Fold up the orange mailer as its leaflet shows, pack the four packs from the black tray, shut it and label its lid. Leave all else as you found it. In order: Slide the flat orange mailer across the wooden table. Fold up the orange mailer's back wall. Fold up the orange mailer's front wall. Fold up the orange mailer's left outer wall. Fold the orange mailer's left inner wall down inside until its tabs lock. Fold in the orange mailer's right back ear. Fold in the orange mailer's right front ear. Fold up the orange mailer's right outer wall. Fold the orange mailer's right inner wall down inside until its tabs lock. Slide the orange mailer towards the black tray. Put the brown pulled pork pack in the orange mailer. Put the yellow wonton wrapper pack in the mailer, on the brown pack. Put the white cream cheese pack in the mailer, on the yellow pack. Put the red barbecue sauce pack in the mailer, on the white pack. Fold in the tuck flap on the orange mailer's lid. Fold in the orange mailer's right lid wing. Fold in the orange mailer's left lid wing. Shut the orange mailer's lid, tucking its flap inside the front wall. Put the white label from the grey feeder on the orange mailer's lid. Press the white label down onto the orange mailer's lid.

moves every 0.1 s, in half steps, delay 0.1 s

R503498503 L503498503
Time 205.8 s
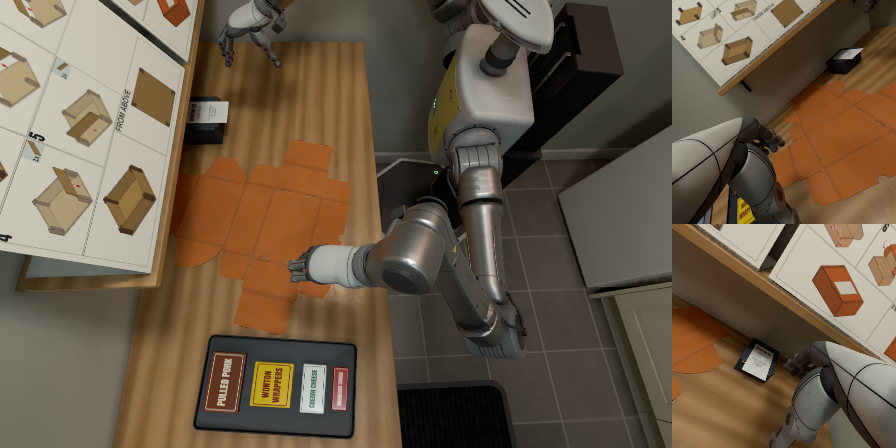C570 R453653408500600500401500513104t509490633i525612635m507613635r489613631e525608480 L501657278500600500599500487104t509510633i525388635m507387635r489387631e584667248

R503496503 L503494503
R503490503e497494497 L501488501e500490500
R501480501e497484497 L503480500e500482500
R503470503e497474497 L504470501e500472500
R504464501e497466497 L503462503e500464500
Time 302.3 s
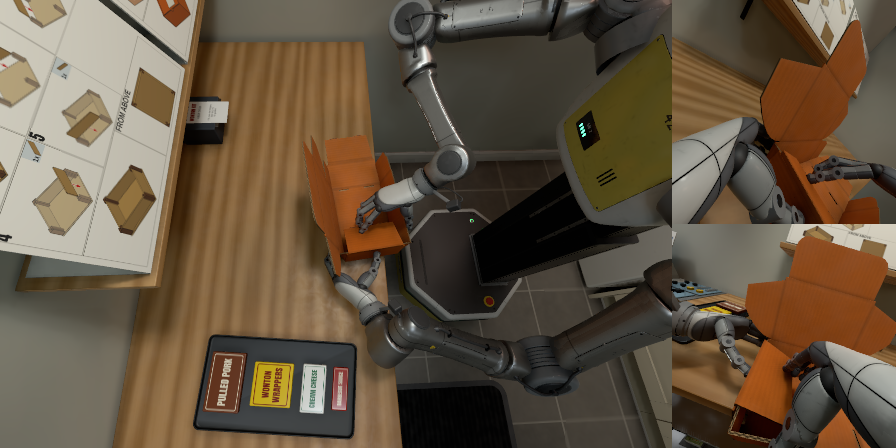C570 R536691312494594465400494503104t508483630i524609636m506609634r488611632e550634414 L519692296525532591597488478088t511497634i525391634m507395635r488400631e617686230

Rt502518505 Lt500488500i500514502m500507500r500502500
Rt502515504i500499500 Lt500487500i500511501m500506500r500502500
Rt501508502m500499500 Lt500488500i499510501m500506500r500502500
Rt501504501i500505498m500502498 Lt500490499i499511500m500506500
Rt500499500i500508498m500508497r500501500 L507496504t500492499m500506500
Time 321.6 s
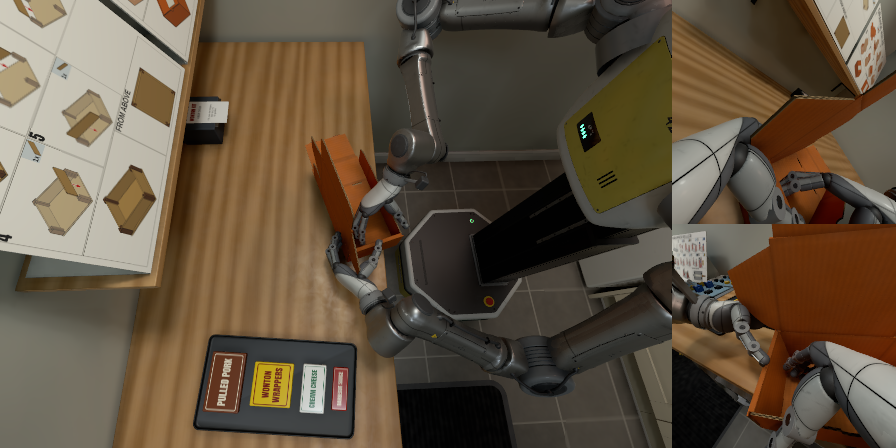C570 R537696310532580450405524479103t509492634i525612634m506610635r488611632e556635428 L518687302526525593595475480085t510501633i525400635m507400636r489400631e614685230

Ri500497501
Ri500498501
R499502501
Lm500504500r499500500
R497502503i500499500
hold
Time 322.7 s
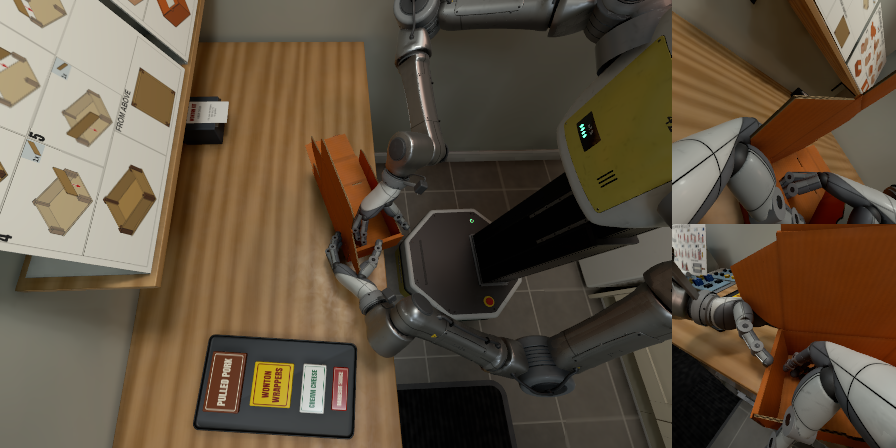C570 R538697308537582456407530478102t509492634i525610635m506610635r488611632e551630422 L518687302526525593595475480085t510502633i525400635m507400635r488399631e614685230

R510502482
R512504480
R512506483i503498501
Lm499504500
R507508493i506496502
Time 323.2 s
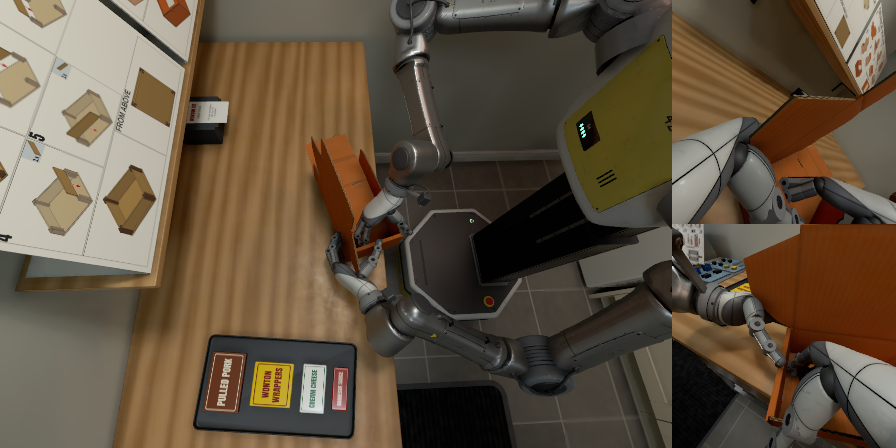C570 R539697305536584459407530480104t509492634i519613634m506610635r488611632e550631419 L518687302526525593595475480086t510502633i525400635m507401635r488399631e614685230

R507510496i507495502m501500500
R507512502i508494502 Lm500503500
R508512503i508493503 L504528513
R507510502i507492503 L504522510t505468499
Ri508490503 L504516510
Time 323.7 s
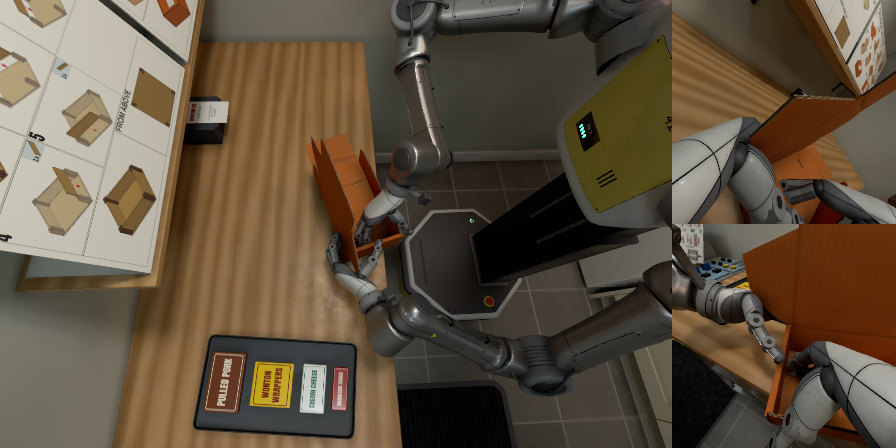C570 R540698306535584459407530480104t509492634i522615634m507610635r489612631e551632420 L518687302526525593595475480085t510502633i525400635m507400635r488399631e614685230

Rr499499500 L503508509t505468499
Ri508489503 L501502510
Ri507489503 L500500511
Ri507489503r498501500 L497498514m500505500
Ri507488503r497501500 Lt505473500
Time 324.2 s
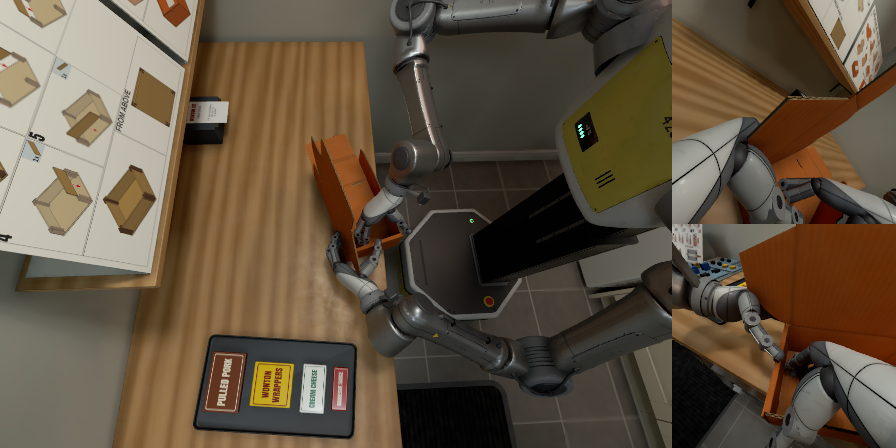C570 R539698306536584459407530480103t509492634i526611635m507610635r490610631e551632420 L518686302525526593596478481073t512489634i525400635m506401635r488399631e615686231

Ri504491502r497503500
Rr496503500 L506502506t500502500m500499500
Ri503492502r496504499 L504504504t499508501m500497500
L504512504t498512501
Rr496504499 L504520504t497515501
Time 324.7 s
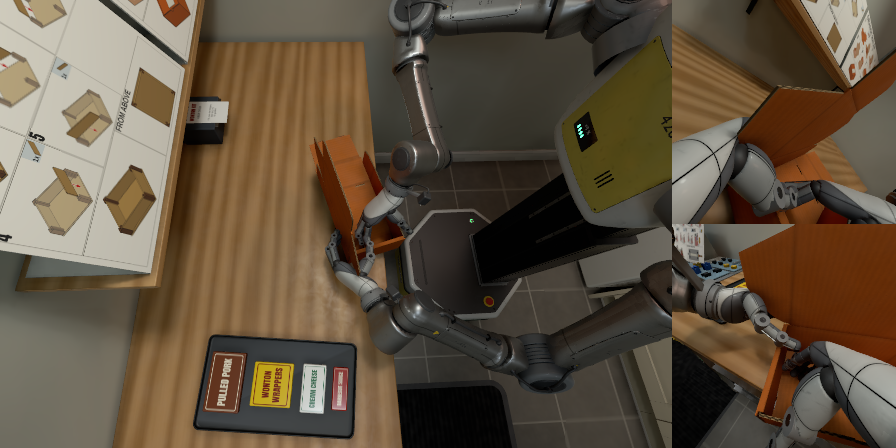C570 R539698306536584459407530480103t509491633i527611635m507610635r490610631e551632420 L518687303523526594597481482060t514477634i525400635m506402635r488399631e616687232

Ri502491502r496504500 L503518503t497517500
Rt500501500 L504518501t497518499
Rr495504500 Lt497519499
Ri502493502 L507516502t497520498
R506506497i502496501 Lt497520497
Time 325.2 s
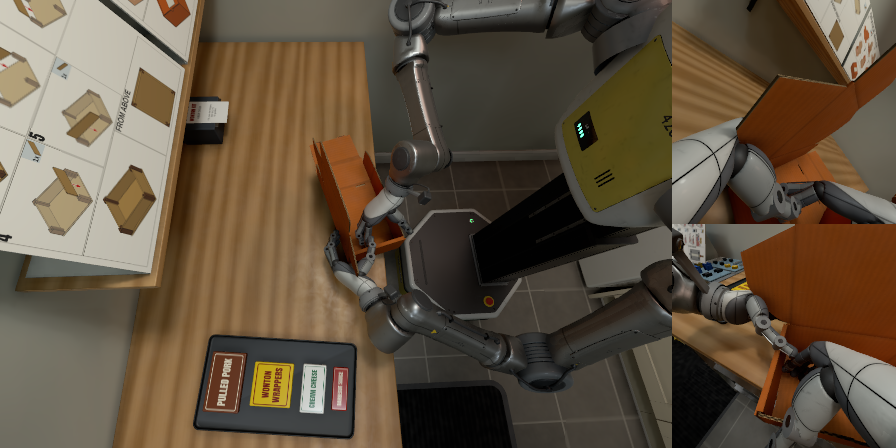C570 R540698306536584459407530479100t509492633i526607636m507610635r490609632e551632420 L517688303523526594596480482072t512488635i525400635m506401635r488399631e616686232

Rr495505499 Lt497519497
Ri502497501r495506499 Lt497518497
Ri502498501 Lt498517497
Rr495506499 L509514497500500503500
Ri502499500 L507514493503488497500t498515496
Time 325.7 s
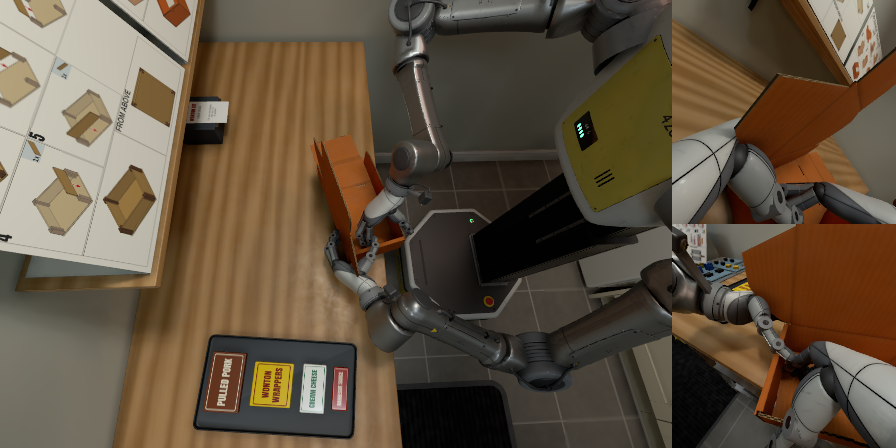C570 R540698306536584459407530479100t509492633i525607637m507610635r489610631e551632420 L517688304522526594596479483080t511497634i525400635m506401635r488399631e616687232

Ri502500500 L509516489503476492500t498515496
Ri502502499r495506499 L509514486503470489500t498514496
Ri501504499 L509512486504470487500e549526536
Ri501506498 L509508486503468489500t499507498
Ri501506498 L509506486500468489500t499504499
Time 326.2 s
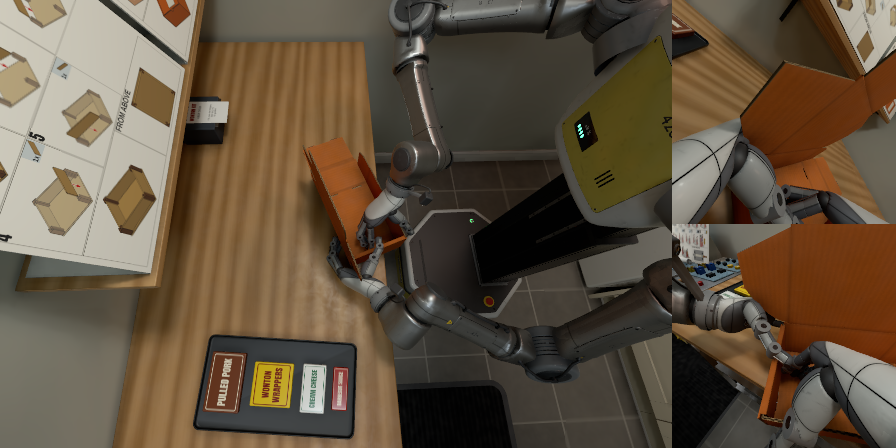C570 R540698305537584459407530478100t509492633i526606637m507610635r489612631e551632420 L517690301503523597594468505092t509509631i525400635m506401635r488399631e627692239

Ri500505498 L509504486496466490500t500501500
Ri500506498 L509504486493466490500t500498500
L509504486490464490500t501497500e533512537
Ri500507497 L510504487489464488500t501495502i500502501m500501500r500502500e527506519
Ri500506497 L512504489493466487500t501490503e521506516
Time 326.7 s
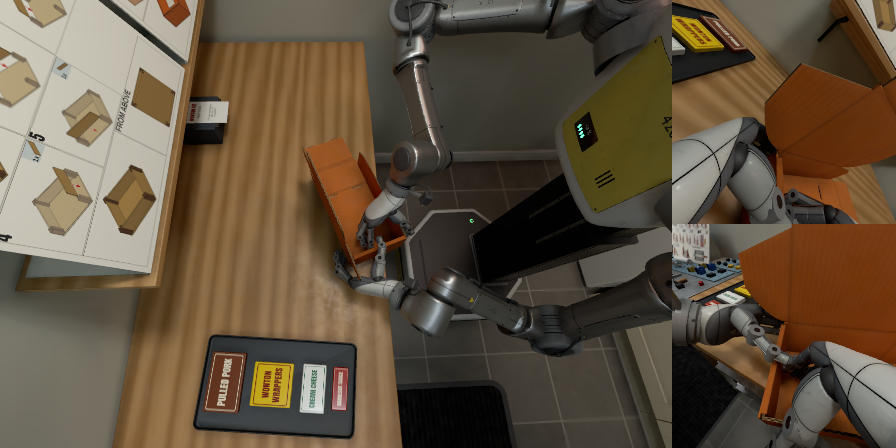C570 R540698305537583459407530477101t509492633i525609636m507610635r488612631e551632420 L518691297476530592584459535092t509508631i525400635m506401635r488399631e636696249

Ri500506497r495503500 L513504490496466484500i500503500r500504500e517506523
Ri500506497 L514504492499464482500t501488502i499505500m500502500e512504519
Ri501506496 L516504493500464480500t500487501i499506500m500503500r500502500e508502509
Ri501507496r496503500 L516504496503472483500t500489501i500505500r500502500e501500499
Ri501505497 L513504499504480487500t500491500i500505500m500504500r500502500e497498491
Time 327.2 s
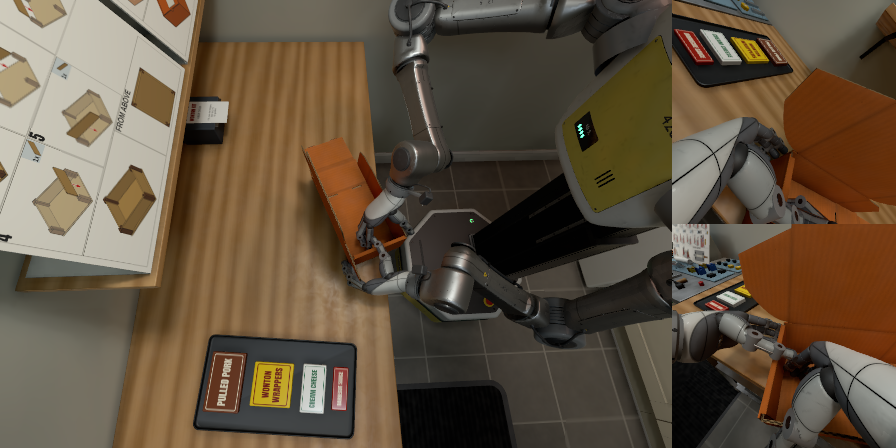C570 R540698305537583459407530477104t509492633i525614634m507610635r488612631e551632420 L521692294454537581562449559073t511494634i524407636m506403635r488403631e640697252

L508506500507486487500t500492500i500505500m500506500e495498489
Ri501500500 L508504503507490487500t500492500i500506500m500508500r500502500e492498489
Ri501498501 L510504504509496489500t499493499m499509499r500502500
Ri501497501r496503499 L510504507512502489500t500492499i499505499m498508499r500502500
Ri501496502 L510504507514508489500t499493499i499506499r500502500
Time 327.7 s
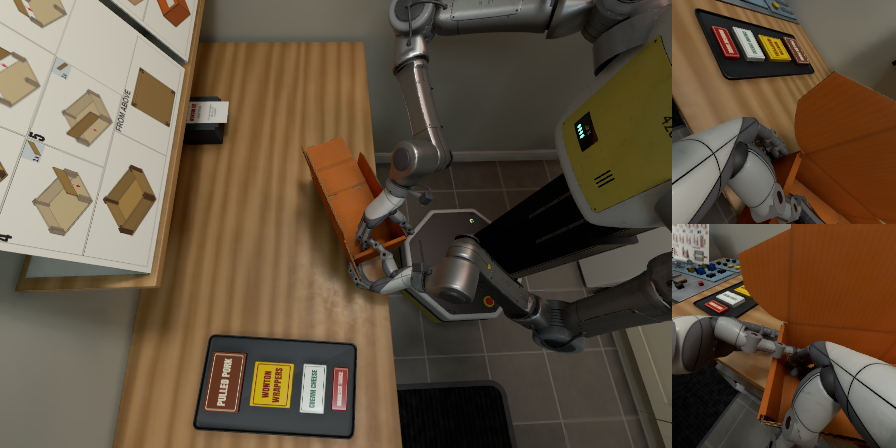C570 R540698305536584459407530478104t509491633i525616632m507610635r488610632e551632420 L522692294450537578551439561063t513486634i525411636m510403636r488406631e638697250

Ri501495502 L511502509516512490500t499493500m497509499r500503500
Ri500494503r497506499 L515498507517512486500t499492499i499507500
Rt500503501i500494503 L521492507520510483500t499492499m496512499r500503500
Rr498509498 L527490508520510481500t499493499m496512499r500503500
Rt501506501i500499500r498511498 L531490509520510481500t499495500
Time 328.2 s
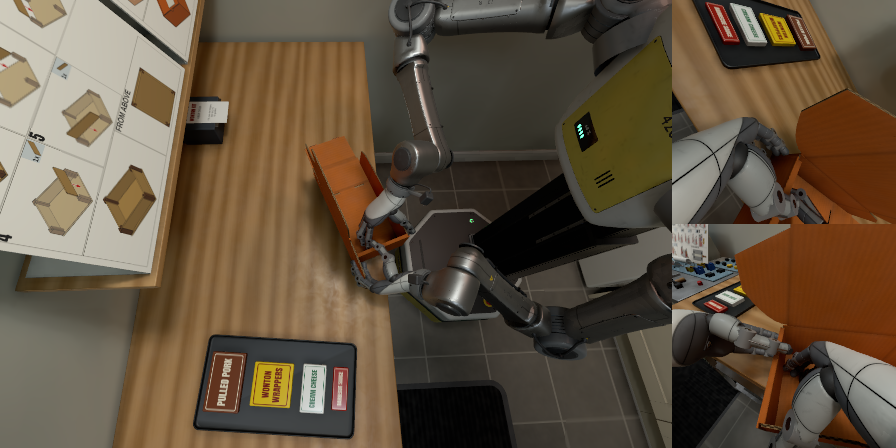C570 R541698306536584459407530478104t508486632i525609636m507610635r487606632e551632420 L525691294458530586549428549061t514480634i526409635m511397635r488410631e637696246

Rt501511503i500502500r498512498 L534492512520510483500t498496500r500503500
Rt502514504i501504499r499512498 L535496513519508485500t498498500
Rt502514504 L531500515t498499500r500502500
Rt502514504i501502499r499509498 L521502516t498500500r500502500
Rt502514504r499506498 Lt498500499
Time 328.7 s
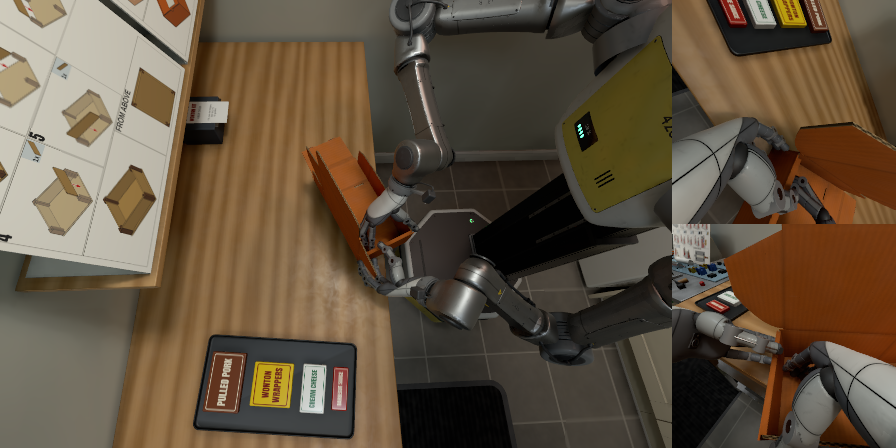C570 R542698306537583458407530477104t508483630i525611635m507610635r488614631e552632421 L529689294463524590545420540064t514476634i529402635m516389634r488413631e639695244

Ri500502499r499504499 Lt498500499
Ri500505498 Lt498499500r500499500
R500498500500500500500i500507498r499502499 L500498500500500500500t498500500
Rr499501500 Lt498500500
R500502497r500496501 Lt498500500r500501500
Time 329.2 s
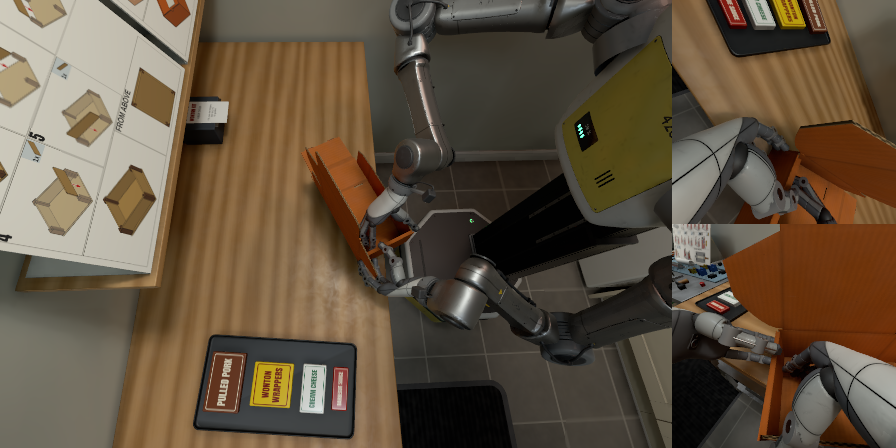C570 R542697307536583458407528477104t508486631i525611635m507610635r487617630e552633422 L528689293462525589547422542059t514476634i526408635m511394635r488414631e639695243

R497502497t501511503i501501499r501494501 L508496509t498499500
Ri501499500r501495501 Lt498499500
Lt498499499r500499500
R490504496503502497500i501502499 L514496517507504493500t498499499
R482508493504502496500i501504498 L522498529512508486500t498499500
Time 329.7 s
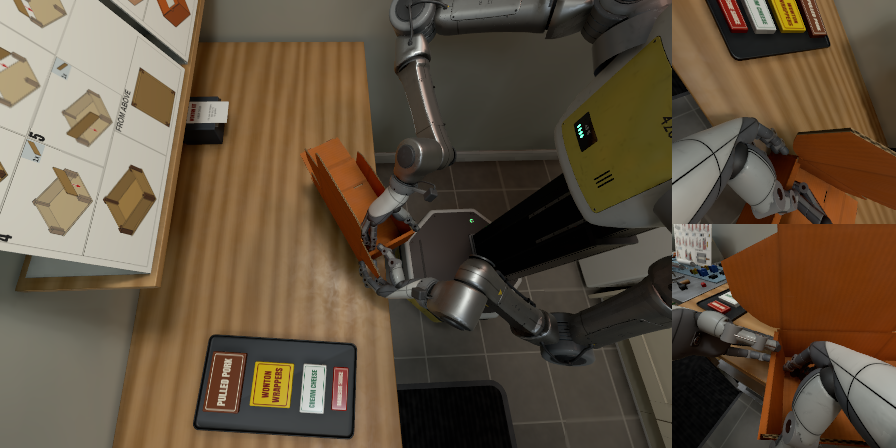C570 R542697307536583458407529477104t508486631i525610636m507610635r488611631e552633422 L529689293462525589546421541059t514476633i526408635m511394635r489414631e639695243

R480510491504502496500i501505497 L523498530513508485500t498500500r500501500
Rt502513504i501507497 Lt498500500
Ri501508496 Lt498500500
R483508494i501508496 Lt498500500r500499500
Ri501508496 Lt498500500
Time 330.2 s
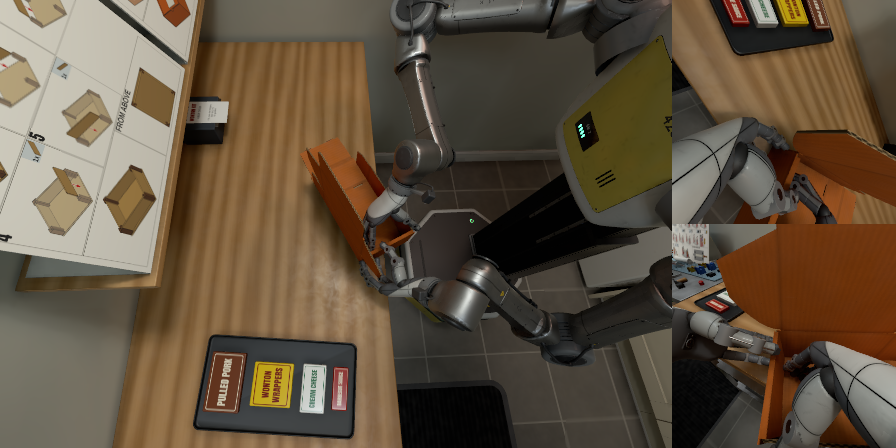C570 R542698306537583459407530478104t508480629i525612635m507610635r489610632e551632421 L530689294464524590544419539066t514476634i530402635m516387634r489415631e639695243

R500500500500500500500t502517505i501507496 L500500500500500500500t498499500
Rt502518505i501507496 Lt498499500r500501500
Rt502516505i500506497 Lt498499500
Ri500505497 Lt498500500
Rt502512503i500505497 Lt498500500r500499500
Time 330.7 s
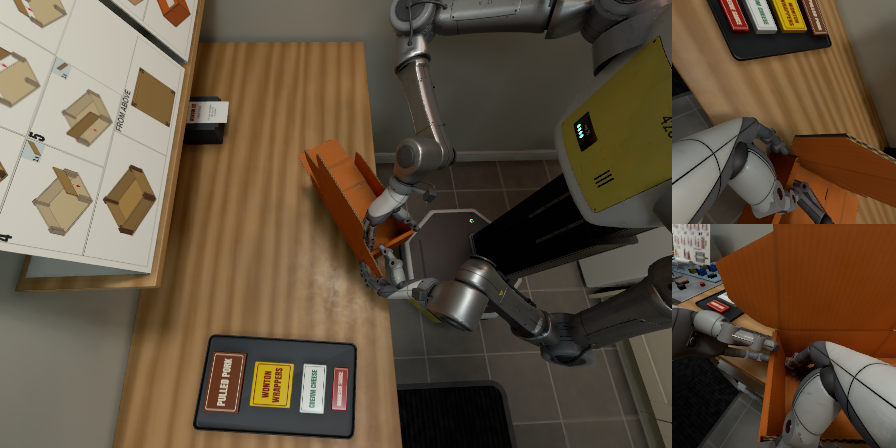C570 R542697307537583458407530477104t508484631i525617633m507610635r489611631e552633422 L529689293463525589545421541059t514476634i526408635m511393635r489414631e639695243

Rt502514504 Lt498500500
Ri501504497 Lt498500499
Lt498499499r500501500
Rt501511503i501503498 L508496511t498500500
R489506494501502499500i501503498 L514496520507504493500t498500500
R482510493503502497500i501503498 L519498531513508488500t498500500r500499500
R480510491504502496500 L519500534513508488500t498499500
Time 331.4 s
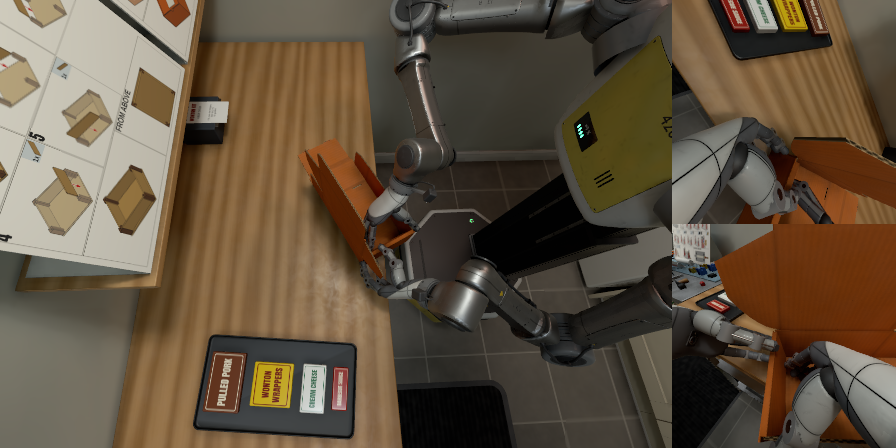C570 R542698306537583458407530478104t508484630i525616633m507610635r489611631e552633421 L530689293463524590544420540062t514476634i527405635m513390635r489415631e639695243

R482510493t502513504 Lt498499500
L514504529t498500500r500501500
Rt502516505 Lt498500500
Ri501504497 Lt498500500
Rt502518506i501504497 Lt498500500r500499500
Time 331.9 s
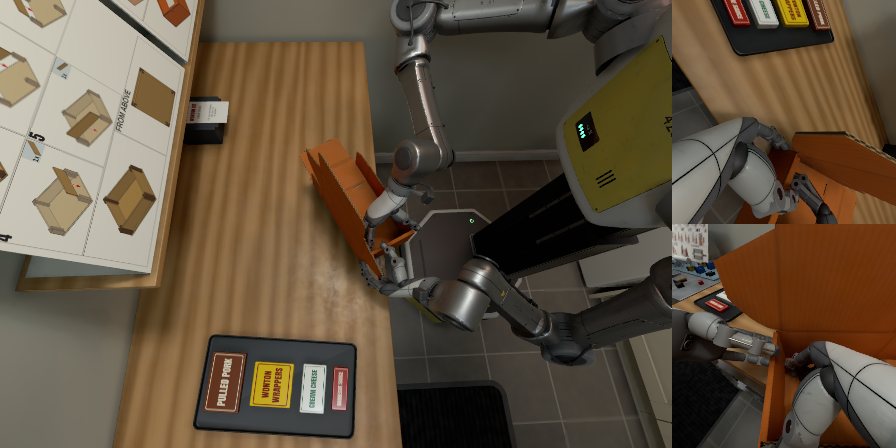C570 R542698306538583459407531478104t507478628i525616634m507610635r489609632e551632420 L530689294464524590544419539066t514476634i530402635m516387634r489414631e639695243

Rt503519506r500502499 Lt498499499
Rt503521507i501505497 Lt498499499
Rt503523507i501505497r500503499 Lt498500500r500501500
Rt503524507 Lt498500500
Rt503526508r500502500 Lt498500500
Lt498499500r500499500
Rt503526508 Lt498500500
Rt504528508i500504497 Lt498500500
Rt504531509 Lt498500500r500501500
Rt504532509r499502500 Lt498500500
Rt505533509 Lt498499500
Rt505535510i501504498 Lt498499499r500499500
Rt505536510 Lt498499499
Lt498500500
Rt506541511 Lt498500500r500501500
Rt506543512 Lt498500500
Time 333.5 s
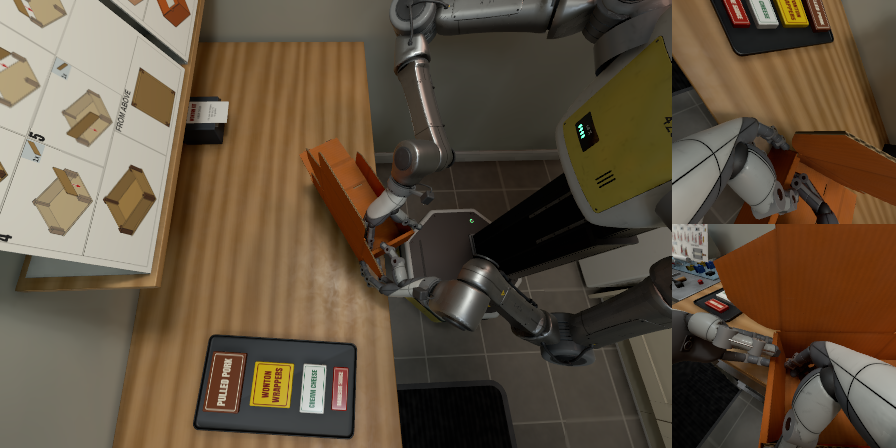C570 R542697306538583459408532478104t507476627i525617633m507610635r489612631e551632420 L530688294464524590544419539065t514476634i530402635m516387634r489415631e639695243

Rt506542511 Lt498500500
Rt506541510i502503498 Lt498500500r500499500
Ri502503498r499500500 Lt498500500
Lt498499500
Rt506541510i501503498 Lt498499500r500501500
Rt506540509i501503498r499499500 Lt498499500
Ri501503498 Lt498500499
Rr500499500 Lt498500499r500499500
Ri501504498 Lt498500500
Lt498500500
Lt498500500r500501500
Ri500504498 Lt498500500
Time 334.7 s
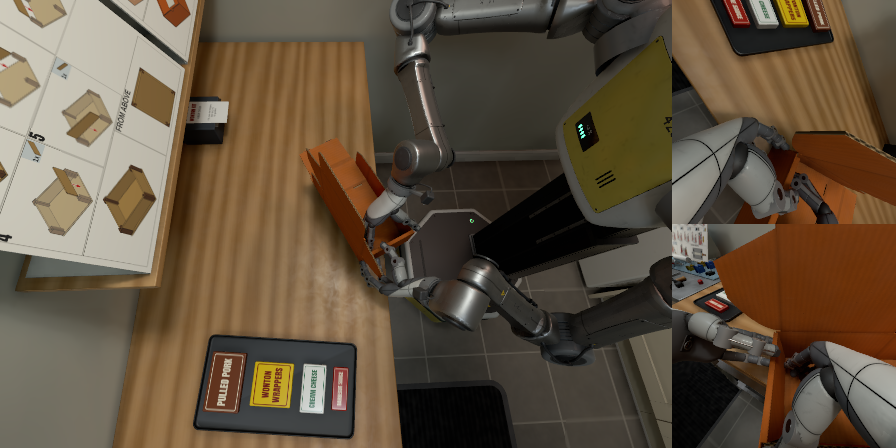C570 R542697306538583459408531478104t508480629i525616633m507610635r488611631e551632420 L530688294464524590544419539065t514476634i530402635m516387634r489414631e639695243

Lt498500500
Lt498499500r500499500
Lt498499500
Lt498499500
Rr501499501 Lt498500500r500501500
Lt498500500
Lt498500499
Lt498500499r500499500
Lt498500500
Rr499500499 Lt498500500
Lt498500500r500501500
Lt498499500
Lt498499500
Lt498499500r500499500
Lt498500500
Lt498500500
Lt498500500r500501500
Lt498500500
Lt498499499
Ri501503498 Lt498499499r500499500
Ri501503498 Lt498500500
Ri501503498 Lt498500500
Ri501503498 Lt498500500r500501500
Ri501504498 Lt498500500
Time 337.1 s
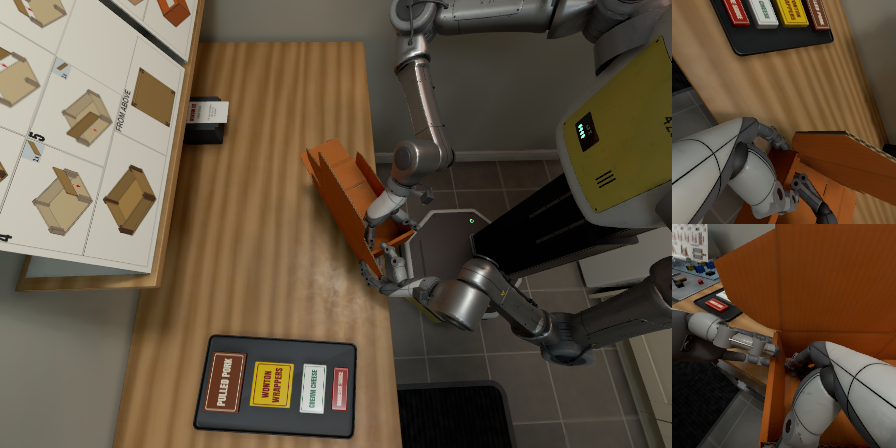C570 R542698306538583459408532478104t508480629i525616633m507610635r488611631e551632420 L530688294464524590544419539066t514476634i530402635m516387634r489414631e639695243

Lt498500500
Lt498500500r500499500
Lt498499500
Lt498499500
Lt498499500r500501500
Lt498500499
Lt498500499
Lt498500500r500499500
Lt498500500
Lt498500500
Ri500503498 Lt498499500r500501500
Ri500503498 Lt498499500
Ri500503498 Lt498499500
Ri501504498 Lt498500500r500499500
Lt498500500
Lt498500500
Lt498500500r500501500
Lt498500499
Lt498499499
Lt498499500r500499500
Lt498500500
Lt498500500
Lt498500500r500501500
Lt498500500
Lt498500500
Lt498499500r500499500
Lt498499500
Ri501504497 Lt498499500
Lt498500499r500501500
Lt498500499
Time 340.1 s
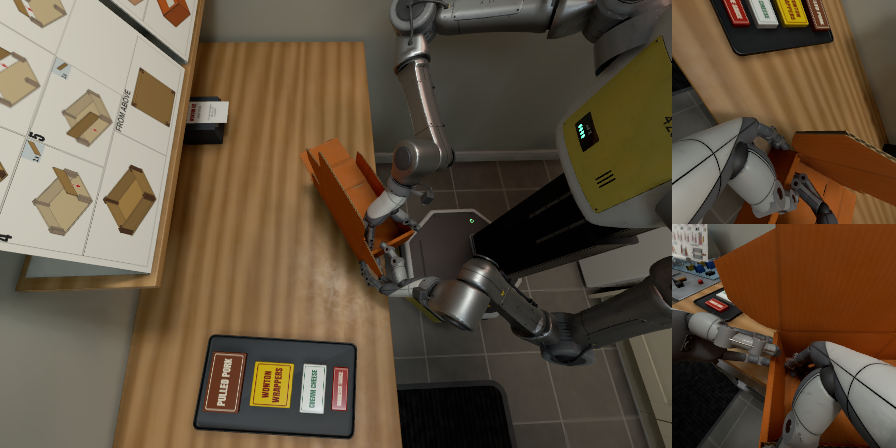C570 R542698306538583459408532478104t508480629i525616633m507610635r488611631e551632420 L530688294464524590544419539065t514476634i530402635m516387634r489414631e639695244

Lt498500500
Lt498500500r500499500
Lt498500500
Lt498500500
Lt498500500r500501500
Lt498499500
Lt498499500
Lt498499500r500499500
Lt498500500
Lt498500500
Lt498500499r500501500
Lt498500499r500501500
Lt498500500
Lt498500500r500499500
Lt498499500
Lt498499500
Lt498499500r500501500
Lt498500500
Lt498500500
Lt498500500r500499500
Lt498500500
Lt498500499
Lt498499499r500501500
Lt498499500
Lt498500500
Lt498500500r500499500
Lt498500500
Lt498500500
Ri501504498 Lt498500500r500501500
Lt498499500
Lt498499500
Lt498499500r500499500
Lt498500500
Lt498500499
Lt498500499r500501500
Lt498500500
Lt498500500
Lt498500500r500499500
Lt498499500
Lt498499500
Lt498499500r500501500
Lt498500500
Lt498500500
Lt498500500r500499500
Ri501503498 Lt498500500
Ri501503498 Lt498500499
Ri501504498 Lt498499499r500501500
Lt498499500
Lt498500500
Lt498500500r500499500
Lt498500500
Lt498500500
Lt498500500r500501500
Lt498499500
Lt498499500
Lt498499500r500499500
Lt498500499
Lt498500499
Lt498500500r500501500
Lt498500500
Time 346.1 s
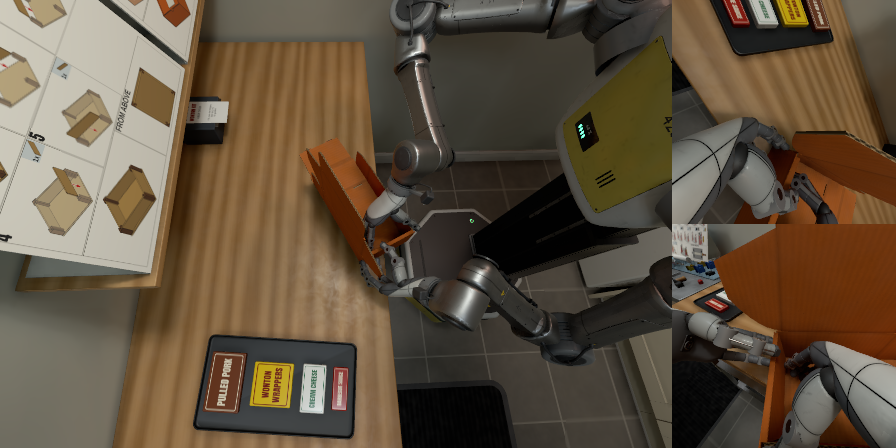C570 R542698306538583459408532478104t508480629i525616633m507610635r488611631e551632420 L530688294464524590544419539066t514476634i530402635m516387634r489414631e639695244

Lt498500500
Lt498500500r500499500
Lt498500500
Lt498499500
Lt498499500r500501500
Lt498499500
Lt498500500
Lt498500500r500499500
Lt498500499
Lt498500499
Lt498500500r500501500
Lt498500500
Lt498499500
Lt498499500r500499500
Lt498499500
Lt498500500
Lt498500500r500501500
Lt498500500
Lt498500500
Lt498500499r500499500
Lt498499499
L512504524t498501500i494515500
L505504520t498505500i495514500m490524501
Ri501504497 L497504514t498506500i495513500m490523501
